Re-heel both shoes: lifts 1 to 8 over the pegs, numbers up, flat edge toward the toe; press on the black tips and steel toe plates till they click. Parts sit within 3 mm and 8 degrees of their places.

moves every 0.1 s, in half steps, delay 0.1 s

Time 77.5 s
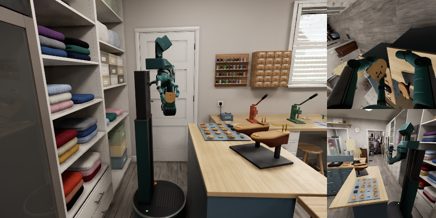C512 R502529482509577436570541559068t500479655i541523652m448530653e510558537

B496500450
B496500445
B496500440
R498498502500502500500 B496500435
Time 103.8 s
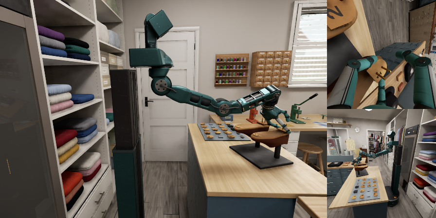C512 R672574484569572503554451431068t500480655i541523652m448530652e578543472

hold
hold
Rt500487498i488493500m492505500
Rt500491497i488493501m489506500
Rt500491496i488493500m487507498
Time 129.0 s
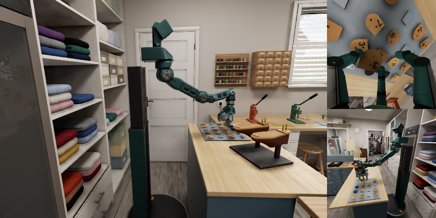C512 R632599595491594532501468595064t500443652i539523653m484509653e574543575

R552474514535564491500
R550470513536562494500
R551466511535562498500
R548462507534564502500
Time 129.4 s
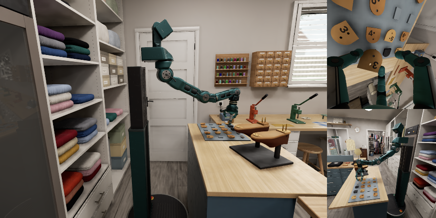C512 R643593598516583553538445574064t500443652i539523653m484509653e576542569

R545460502536564506500
R541458493537562510500
R538456486536562514500
R534456477533562518500
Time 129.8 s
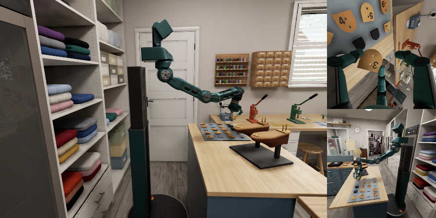C512 R653584598539570560567434533064t500443652i539523653m484509653e578541563

R531458470533560520500
R528460459534560524500
R524462446531560525500
R520462429529560527500
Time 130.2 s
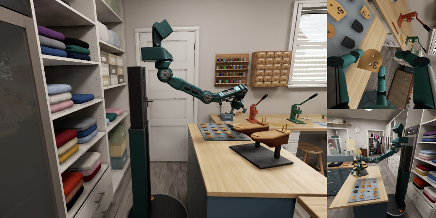C512 R660575591555564555581444484064t500443652i539523653m484509653e578540556

R517466416526560530500
R512470402522558530500
R509474395517554526500
R503482394511550523500
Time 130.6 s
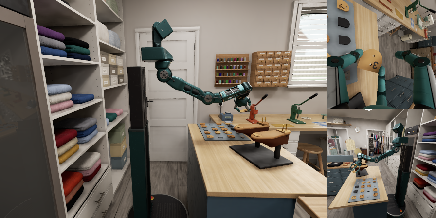C512 R664568572562567541575467442064t500443652i539523653m484509653e578540547

R501484394508546520500
R497486393504542519500
R495486392502540517500
R491488393501538515500
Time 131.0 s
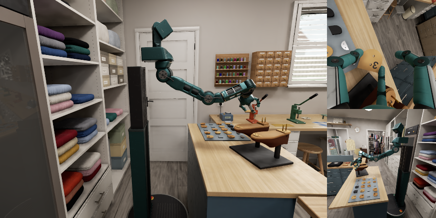C512 R663565549562575524556480419064t500443652i539523653m484509653e577539537

R489488393501538513500
R485488392499536512500
R483490394499534512500
R480492395498532510500
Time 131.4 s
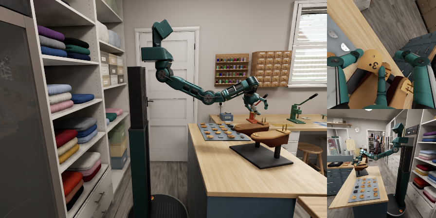C512 R661562526559581508534485407063t500444652i539523653m484509653e575537527

R480494395498532508500
R484500406499528504500
R490506424500524502500
R495506456500514500500
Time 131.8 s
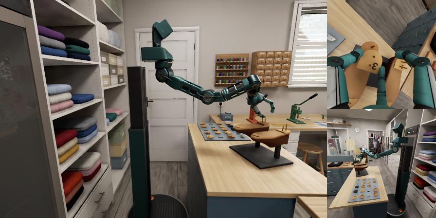C512 R657562505555583496514486402063t500444652i539523653m484509653e573535519

R499502485
hold
hold
hold
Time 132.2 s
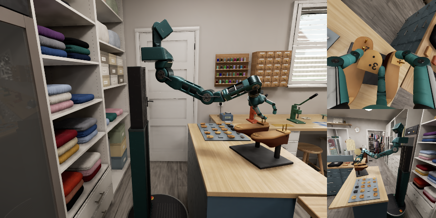C512 R656562501555583494510486401063t500444652i539523653m484509653e572534516

R515502518500496500500
R529504533502492500500
R540506542502488500500
R538508539502488500500
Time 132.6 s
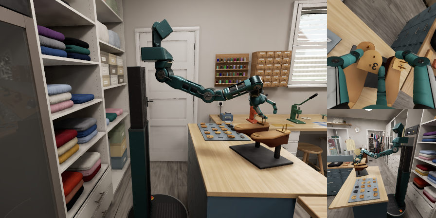C512 R660563505555583496513487402063t500444652i539523653m484509653e574532518

R525508526
R508506510
R498506500
R497508497
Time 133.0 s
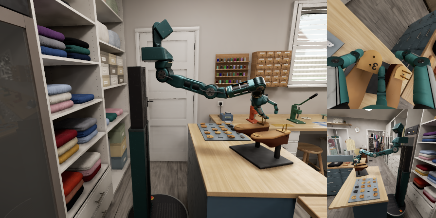C512 R665565510555584499518487402063t500444652i539523653m484509653e577526520

R498510498
R502512500
hold
R500504500
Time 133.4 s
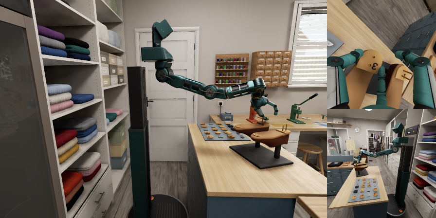C512 R665567510555584499518488402063t500444652i539523653m484509653e577527520

hold
hold
R500510500
R500522500
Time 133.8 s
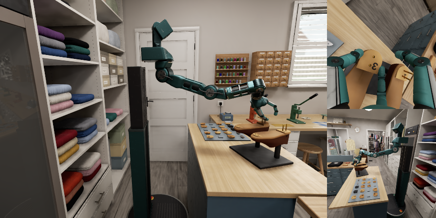C512 R665567509555584499518487402063t500444652i539523653m484509653e577527520

R500530500
R500528500
R500522500
R500514500
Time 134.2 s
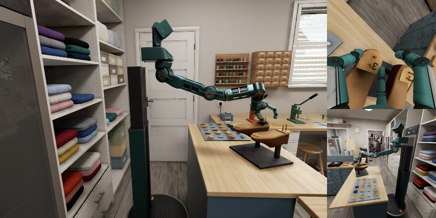C512 R665572510555584499518488402063t500444652i539523653m484509653e576529520

hold
R500504500
Rt500501501m500500499
hold
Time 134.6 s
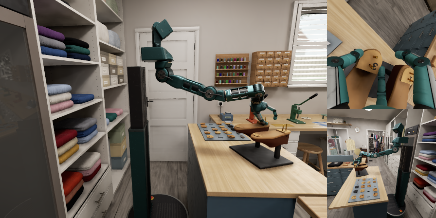C512 R665574510555583499518487402063t500444652i539523653m485509653e576529520

Rt500492501i491495500m492504500
Rt500486499i488493500m491505500
Rt500481497i488493500m491505500
Rt500494498i490494499m492504500
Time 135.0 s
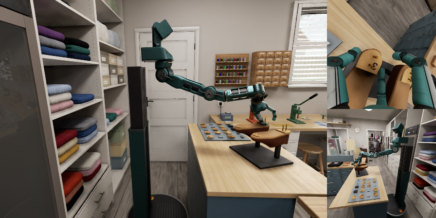C512 R665574509555584499518488402067t500436653i534519653m480512652e576529520

Rt500505500m498501500
Rt500510502m501499501
R500498500t500507501
Rm502499500
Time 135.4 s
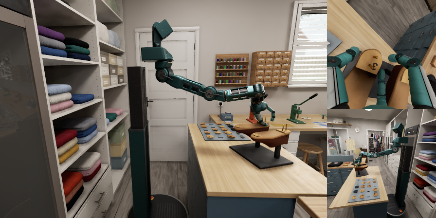C512 R665574510555584499518487402065t500434652i524514652m475515653e576529520

hold
hold
R500468500
R499438506500498502500
R490430535501490504500
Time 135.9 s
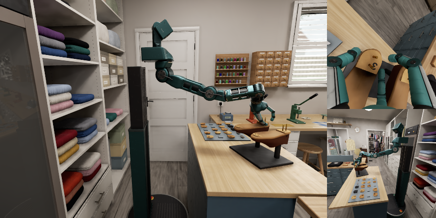C512 R665572509555584499518487402062t500436652i524514652m476514652e576529520

R485446566501480504500
R490466590500474500500
R499482604499472494500
R507490608499472487500
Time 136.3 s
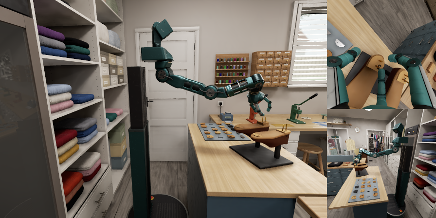C512 R663560521554584506529488405062t500436652i524514652m476514652e578528524

R513490607496472481500
R518492604491464477500
R521496599483458474500
R525502581472454471500
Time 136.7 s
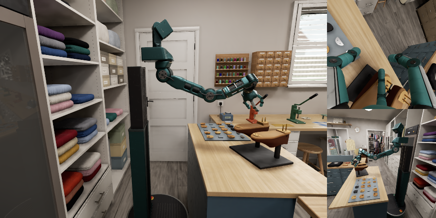C512 R665558544561578515548479415062t500436652i524514652m476514652e579534535

R526510557461454471500
R524514530453454473500
R518516510450456475500
R513516495447456480500
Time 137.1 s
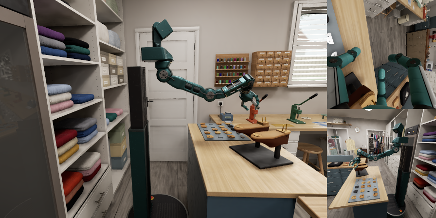C512 R671559557570569518565449444062t500436652i524514652m476514652e581534544

R509516488444456483500
R504516482443456489500
R498518479444456494500
R493516478445456500500
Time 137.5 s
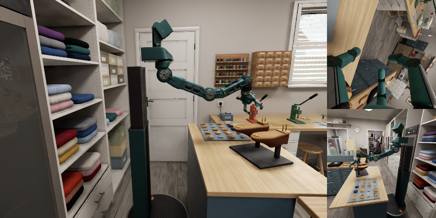C512 R673563555573566515568427491062t500436652i524514652m476514652e581535548

R487516477443456506500
R481514473444456510500
R477514474446456515500
R470514479446456521500
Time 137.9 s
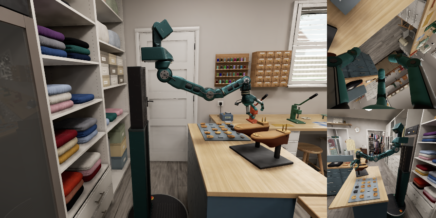C512 R670566550567574510565436541062t500436652i524514652m476514652e581535552

R465512484447456525500
R461510493451456528500
R456510503454456531500
R450514524460452534500
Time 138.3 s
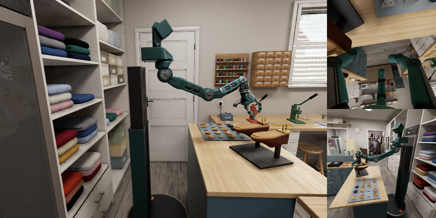C512 R664569546554584501555464576062t500436652i524514652m476514652e580536557

R445518545464448533500
R442524567473448529500
R441528579483450523500
R440532585490454516500
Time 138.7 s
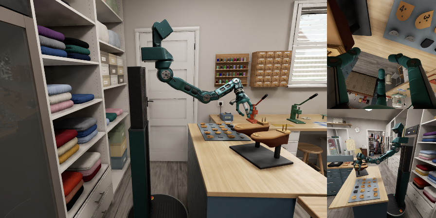C512 R651573554533594492523500597062t500436652i524514652m476514652e576543566

R442532585496454509500
R446530588500450500500
R447526589502446492500
R448520577502452490500
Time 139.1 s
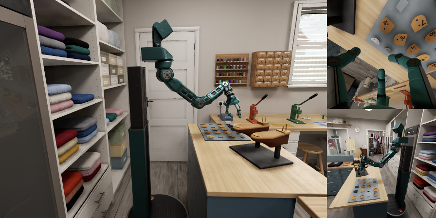C512 R639580573528596498488506599062t500436652i524514652m476514652e565555573

R450514559502462490500
R468508532501480494500
hold
hold
